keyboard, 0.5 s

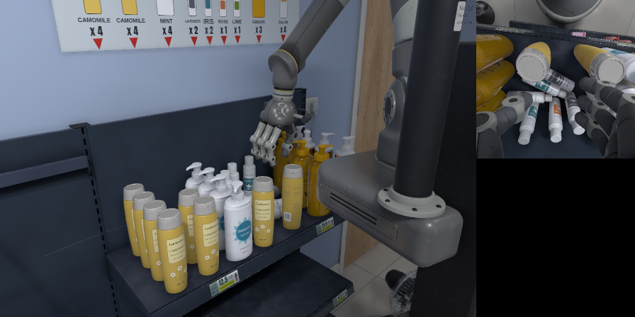R 107 340 997, -10 99 5, -73 -3 -68, 68, tips 0 -48 176, 30 43 178, 0 43 178, -30 43 178. Base. Camera 601, -1 33 94, 100 3 0

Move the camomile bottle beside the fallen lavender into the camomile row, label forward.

> d36 f6 w1 k2 e1 l3 z4
